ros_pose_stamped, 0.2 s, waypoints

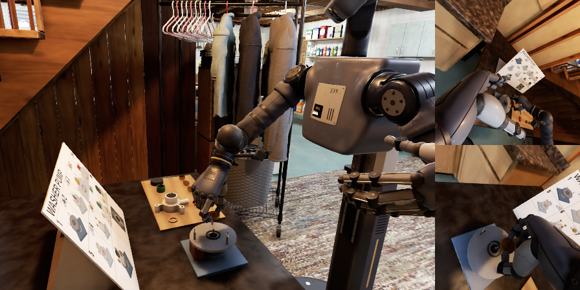R 502 95 881, -1 0 -100, 75 66 -1, 16, tips 17 25 107, 17 67 108, 6 45 62, -10 42 56, -22 41 51. L 353 408 1143, 22 -97 -11, -87 -25 41, 96, tips 15 12 123, 21 -106 124, 4 -106 125, -13 -107 122, -28 -104 102. Base. Camera 696 717 1281, -29 -91 -29, -95 30 3
right_pose: {position: {x: 0.5021, y: 0.0950, z: 0.8815}, orientation: {x: -0.410, y: -0.912, z: 0.002, w: 0.002}}
right_gripper: {position: 0.0157}
right_thumb: {thumb_x: 0.0170, thumb_y: 0.0251, thumb_z: 0.1068}
right_index: {index_x: 0.0172, index_y: 0.0665, index_z: 0.1082}
right_middle: {middle_x: 0.0065, middle_y: 0.0451, middle_z: 0.0624}
right_ring: {ring_x: -0.0101, ring_y: 0.0423, ring_z: 0.0560}
right_little: {little_x: -0.0219, little_y: 0.0412, little_z: 0.0507}
left_pose: {position: {x: 0.3528, y: 0.4084, z: 1.1432}, orientation: {x: 0.669, y: -0.329, z: 0.421, w: 0.516}}
left_gripper: {position: 0.0960}
left_thumb: {thumb_x: 0.0151, thumb_y: 0.0120, thumb_z: 0.1231}
left_index: {index_x: 0.0211, index_y: -0.1057, index_z: 0.1242}
left_middle: {middle_x: 0.0040, middle_y: -0.1062, middle_z: 0.1253}
left_ring: {ring_x: -0.0126, ring_y: -0.1069, ring_z: 0.1215}
left_little: {little_x: -0.0281, little_y: -0.1044, little_z: 0.1022}
base: {forward: 0.0000, left: 0.0000, turn_left: 0.000}

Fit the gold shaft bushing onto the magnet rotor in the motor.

right_pose: {position: {x: 0.5033, y: 0.0984, z: 0.8618}, orientation: {x: -0.410, y: -0.912, z: -0.001, w: 0.001}}
right_gripper: {position: 0.0007}
right_thumb: {thumb_x: 0.0168, thumb_y: 0.0297, thumb_z: 0.1052}
right_index: {index_x: 0.0184, index_y: 0.0591, index_z: 0.1054}
right_middle: {middle_x: 0.0065, middle_y: 0.0443, middle_z: 0.0630}
right_ring: {ring_x: -0.0102, ring_y: 0.0426, ring_z: 0.0558}
right_little: {little_x: -0.0215, little_y: 0.0412, little_z: 0.0505}
left_pose: {position: {x: 0.3526, y: 0.4072, z: 1.1437}, orientation: {x: 0.669, y: -0.330, z: 0.421, w: 0.516}}
left_thumb: {thumb_x: 0.0150, thumb_y: 0.0120, thumb_z: 0.1231}
base: {forward: -0.0002, left: 0.0000, turn_left: 0.000}
